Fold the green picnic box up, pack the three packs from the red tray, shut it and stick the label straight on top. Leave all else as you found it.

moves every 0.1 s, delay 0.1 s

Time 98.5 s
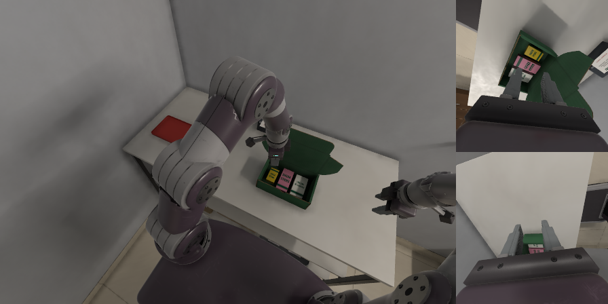C555 R623663313504598521453520414040e589557266 L544663359516598512518485597040e506554316 E529554

R462478549503499504500 L474479553506526498500
R464482553502499504500 L495491554504517498500
R471487555502499504500 L514504550
R486498556 L516506534
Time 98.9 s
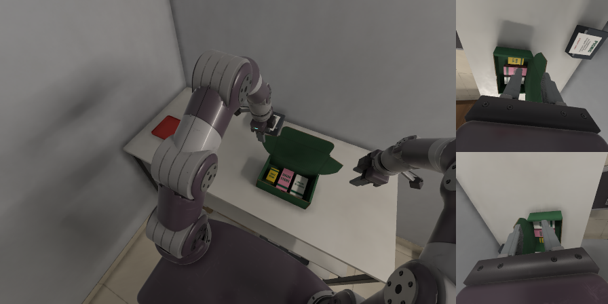C555 R609655335499597524453521414040e581556274 L538657382523597511545479587040e498556326 E529554

R499507552 L509503514
R502506533 L503499502501500500500
R500502513
R499499502
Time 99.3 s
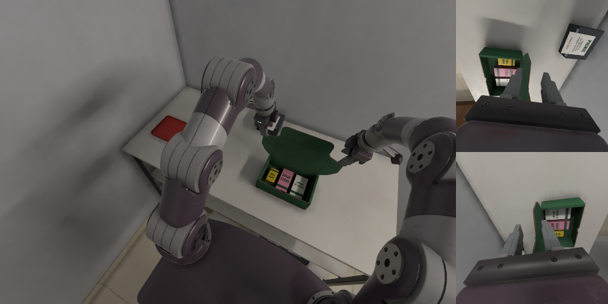C555 R607657352497597524453520414040e581564285 L540659388522597511546479586040e500561330 E529554

R499499500
hold
hold
hold
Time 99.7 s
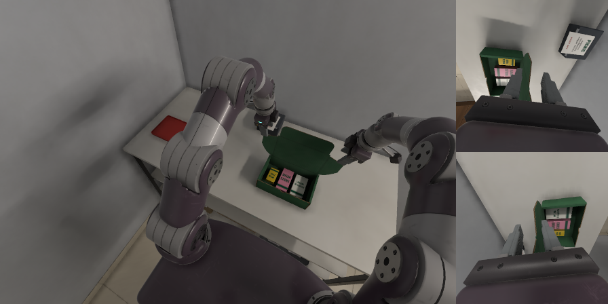C555 R607657353497597525453521414040e582565286 L541658388523597512546479586040e500561331 E529554

R498511499 L502511498
R497524500 L504524498
R497530501 L504529498
R497527501500500500460 L504526498500500500460
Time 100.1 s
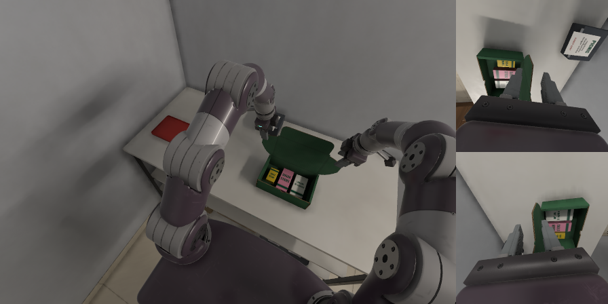C555 R606664354497597525454521414040e582567288 L542665388522597512546479586040e502564333 E529554

R496515496 L500516495
R495504491499500501500 L496505491499499501500
R495501489499503501500 L494499489498497501500
R494501489499508502500 L494500488497492500500
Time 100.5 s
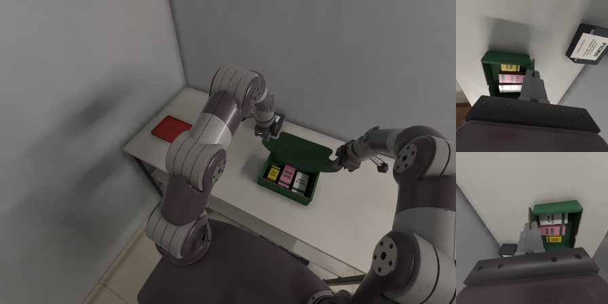C555 R605670352496597524453519414002e583571289 L541671385521597510545481587002e503568334 E529554

R493501489501522504500 L495501488497478497500
R490502489503536506500 L497501486496464494500
R487503489504544508500 L499501483496456493500
R484503490504548509500 L501501482495452493500
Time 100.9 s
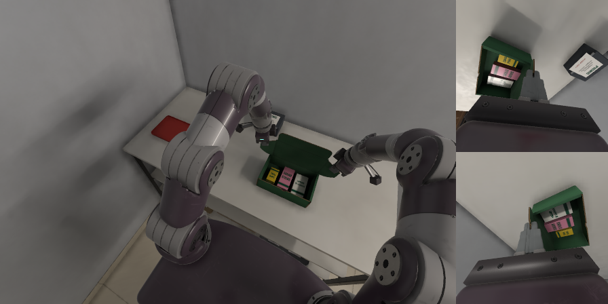C555 R601671347500596527422517440002e581567287 L540672380523596515506483598001e502565331 E529554

R483502494503547508500 L504502483494452493500
R483502497503545508500 L507502484494454493500
R483502500504543508500 L509501486495457493500
R483502502504541508500 L510500488495459494500
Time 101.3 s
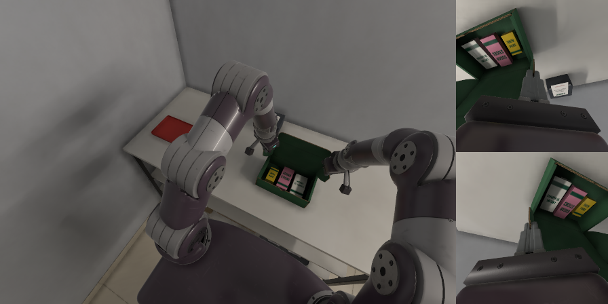C555 R595671345510595529401508506002e575564286 L542673374520595525439492579002e505562327 E529554

R484501504504540508500 L511499490495460494500
R485501506504540508500 L512499492495460494500
R491500505502524505538 L508498495496476497538
R501499502497494502500 L500497501496506502500
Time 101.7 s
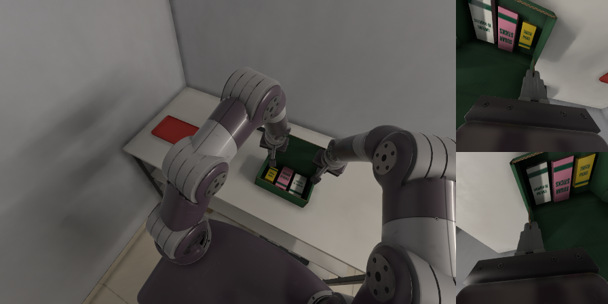C555 R590671347517595525420498561002e569564288 L546673371512595529405502532002e510562322 E529554

R508491497494474499500 L494489504496526505500
R510476492495467498500 L489476503498533506500
R511470489498478501500 L485472502499519501500
R514477488499499507500 L483478504497490495500
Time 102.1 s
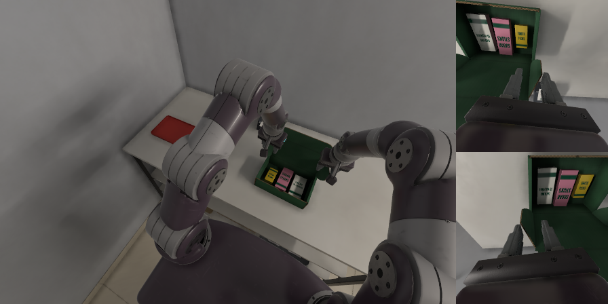C555 R593665345508597523405501531040e571561285 L543667372514597521421498561040e507559323 E529554

R517485491500515511500 L484485509495469492500
R519489494500520512500 L485489512495462491500
R518490498499521512540 L488491513495461491500
R516490502499520512540 L494491512495461491500
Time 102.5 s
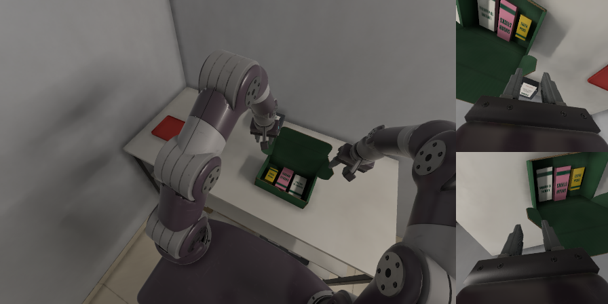C555 R600659342498597523414486549040e578558282 L536660377517596521403512521040e500555323 E529554

R514491508500520512540 L501492512496461491540
R512492514500520512540 L508495512496462491540
R512493518500521512540 L513496514496461490540
R511494519500520511540 L516497515496461490522
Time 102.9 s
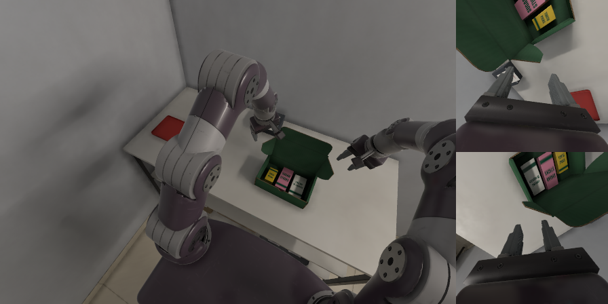C555 R606655347487596524437473573041e584561283 L538658383517596524411525463081e500555324 E529554

R508495514501515509540 L516497514496462490500
R504497507501508505500 L515497513496464491500
R501498502 L511496509497472493500
L505497504499484496500
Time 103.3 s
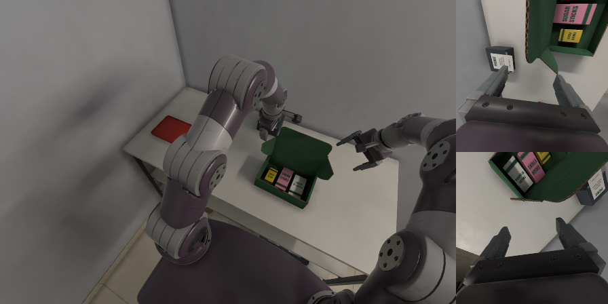C555 R609654352481594527455467583094e588565286 L545657389515595527447531421094e504559326 E529554

R499499499500500500500 L502499501500493498500
R499499499 L500500500
hold
hold
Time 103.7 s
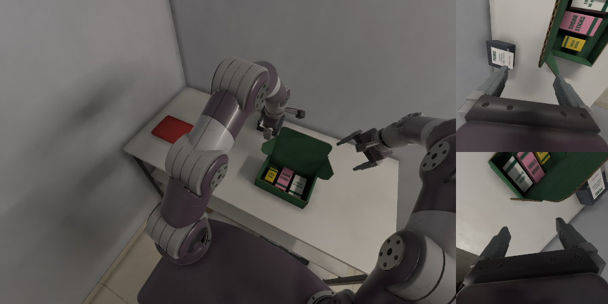C555 R609654353481594527455467583094e588565286 L546657390515595528456532416094e505560327 E529554

hold
L518502491499502500500
L537505484498503501500
L546507482497502502500
L544507485496501502500
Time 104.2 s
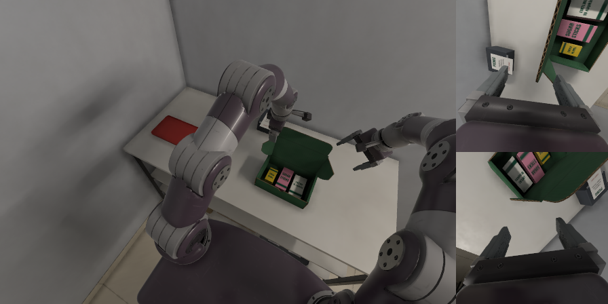C555 R610654353481594527455467583094e588565286 L554658387515595526454530417094e510562327 E529554

L533508495494501503500
L522509503493501503500
L511509506497500500500
L503508505503500497500
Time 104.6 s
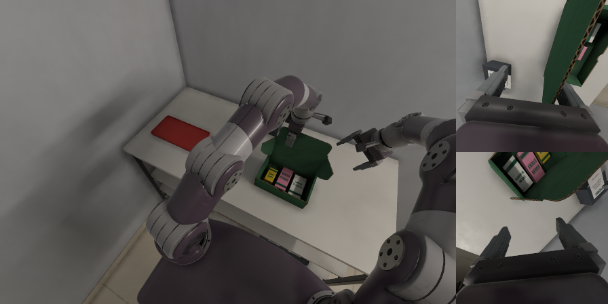C555 R609654353481594527455467583094e588565286 L569662384510598518452520415094e519573329 E529554

L498502499509500495500
L494499491512500494500
L488508481510500494500
L485518475506500496500
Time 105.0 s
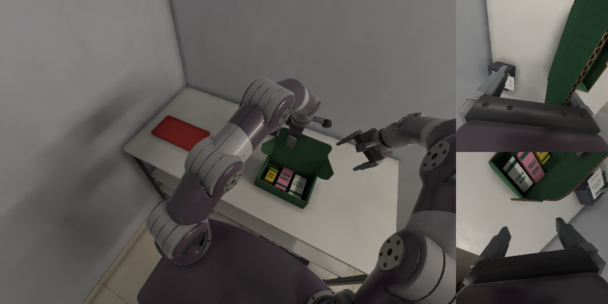C555 R609654353481594527455467583094e588565286 L569664384516595528453532417094e519570327 E529554

L486529477503500498500
L489537484503500499500
L495535492504500498500
L498529497504500498500
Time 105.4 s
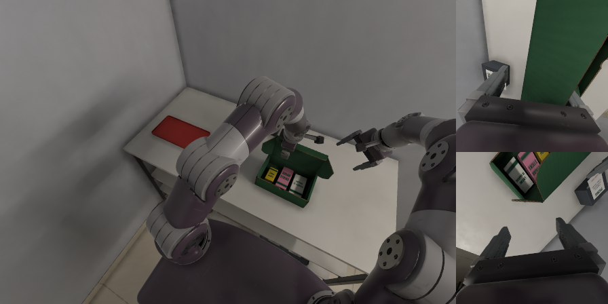C555 R610654353481594527455467583094e589566287 L564672376519592534455539420094e518568323 E529554

L501523503504500497500
L502516506504500497500
L498502500500500500500
L493486491495500503500
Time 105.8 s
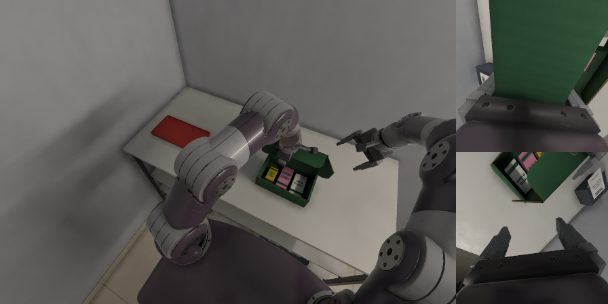C555 R609654353481594527455467583094e588565286 L564683375522590538456544422094e519577323 E529554

L491472488491500505500
L490463489490500506500
L483457495491501505500
L473456503493501503500
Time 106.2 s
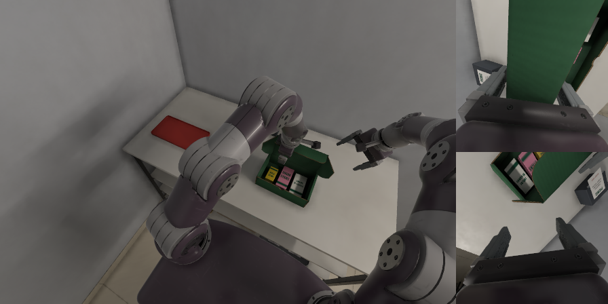C555 R609654353481594527455467583094e588565286 L561673372516594529454533418094e517566322 E529554

L463463510495500502500
L459472514497502501500
L470482515498513500500
L485491514500525499500
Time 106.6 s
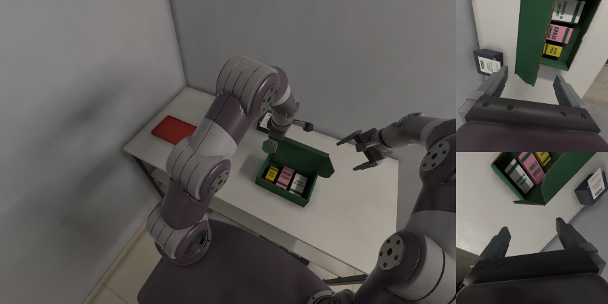C555 R610654353481594527455467583094e588565286 L548657376513597522452525416094e506556322 E529554

L495496514501531497500
L499497514501533496500
L500498514501534497500
L500499514501534497500
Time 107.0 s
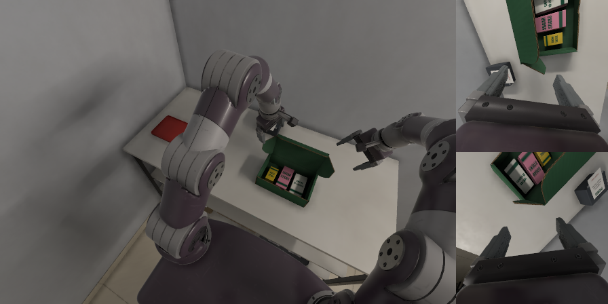C555 R610654353481594527455467583094e588565286 L544655382524596514422528444094e501556327 E529554

L500499513501532496500
L500498511501529496500
L500498507501519498500
L500499503501509499500
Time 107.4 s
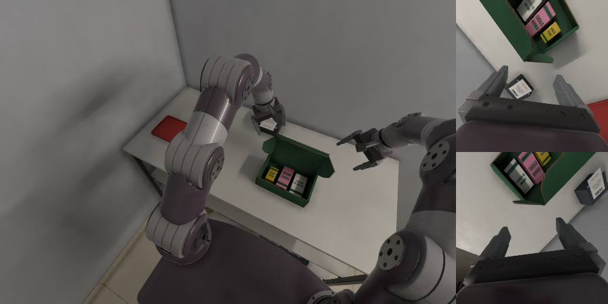C555 R610654353481594527455467583094e588565286 L544655388533594501407533486094e499563334 E529554

L499499500500503500500
hold
hold
hold
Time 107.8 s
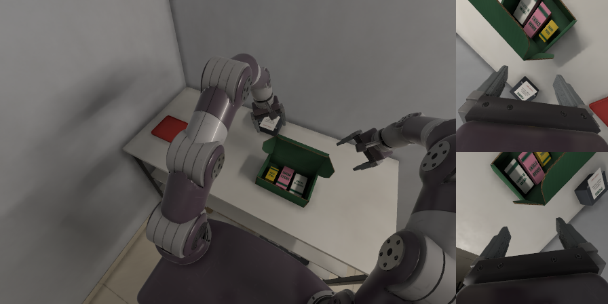C555 R609654353481594527455467583094e588565286 L544655389533594498406533494094e499564336 E529554

R486506509500501500500 L510510498
R474515518500502500500 L518520496
R476527516500502500500 L516528496
R483533510501502500470 L512529495501500499470
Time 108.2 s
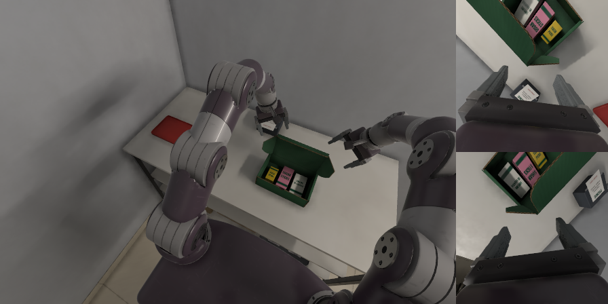C555 R603658358481594527456467584094e586567289 L549661389533594498406533494094e502567337 E529554

R482522508 L513517490
R478506507 L517503485
R476498504 L516498481500500500500
R477499500 L512499480500501500500
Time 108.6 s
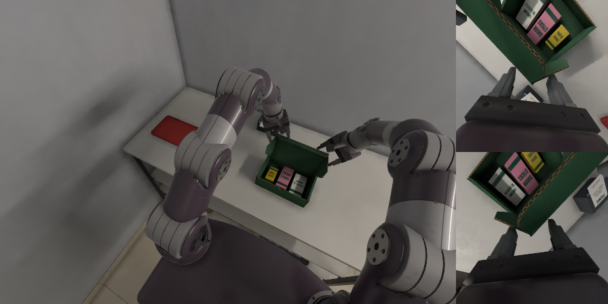C555 R595666361482594528457467584064e582572293 L555667384533594499406533494064e506571337 E529554

R482503494502498500500 L504503481501502498500
R487506488503497500500 L496506482502503497500
R489507484505495500500 L492508481502505496500
R489508482506493500500 L491509481503507495500
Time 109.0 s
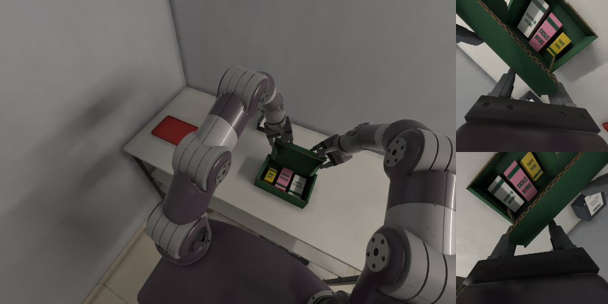C555 R588668358481593530454464581064e579569292 L556669377536593500407536499064e507568334 E529554

R489510481506491500500 L490510481503509495500
R489511481505489500500 L489511480503511496500
R487513480505487499500 L489514479503513496500
R486516479505486498500 L489517477504515496500e496505503
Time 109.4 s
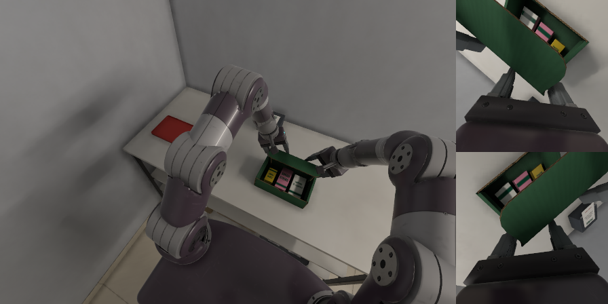C555 R583673351477591535443458570064e578568288 L552674369542591498410542514065e505567332 E529554

R487520480504486497500 L490520478505515498500
R488523482504486495500 L491523479506514500500
R489524486501489494500 L494525484506511502500
R491523491498493492500 L497525488506507505500
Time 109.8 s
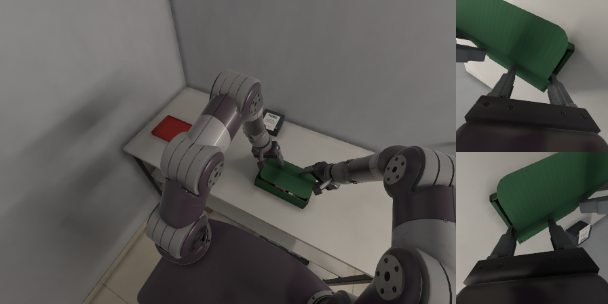C555 R579682342476590536427459555065e577572286 L547683360543590497416541534065e504569332 E529554

R493522496496496490500 L500522492507505509500
R496516499496498490500 L501516496507503509500
R503500498500499499500 L498500502501501500500
R510483498504501510500 L494483507494499491500
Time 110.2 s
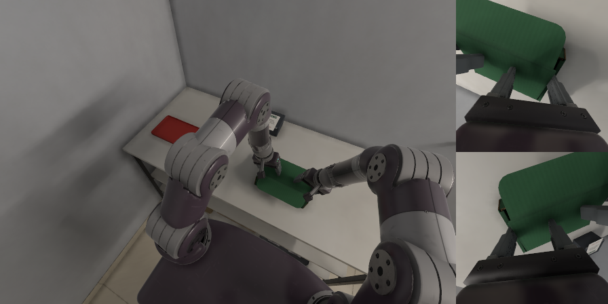C555 R577690340487595530420472553065e573575289 L546691358533594503414529542065e508573331 E529554

R516469503504506513500 L495469515492494490500
R520464512502508511500 L499461520492493494506
R526470523502503506500 L500454516499507500500
R531482531504496500500 L499451507508523505500
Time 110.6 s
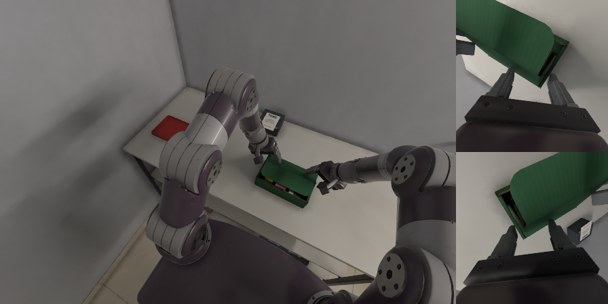C555 R585677344474590536430457557064e580571285 L545677365543590496416542534070e501568333 E529554

R530498534506491498500 L503457497513534508500
R526514534507490498500 L509469489515539510500
R522527533507491498500 L516482483516541510500
R519534531506491497500 L521492480516542509500
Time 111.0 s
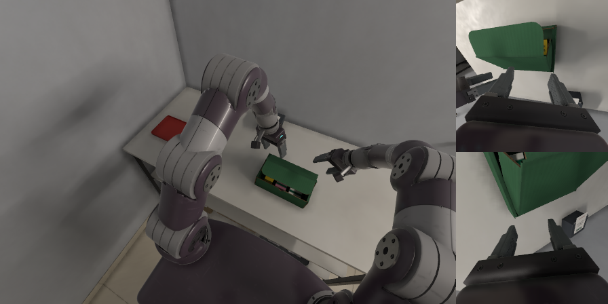C555 R597679359471587540423454544064e588579291 L547661363530595495441522578070e501557326 E529554

R517535529506492497500 L523496478516542509500
R514531526506493498500 L523496478516541510500
R509520516505496498500 L523497478516541509500
R503509507 L524500479515539508500
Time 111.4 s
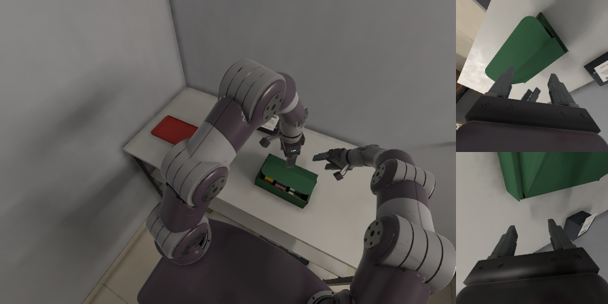C555 R604693370468585542417453531064e593601298 L557660354515599505500495600070e509555316 E529554

R500502502501500499500 L529506477513533507500
L532511476510527506500
L522510484506517503500
L510505492503508501500
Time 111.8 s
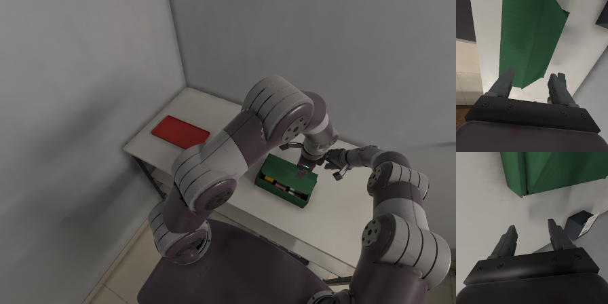C555 R605694372468585543417453530064e594605299 L570663344510598516546481587070e519558309 E529554

hold
hold
hold
hold
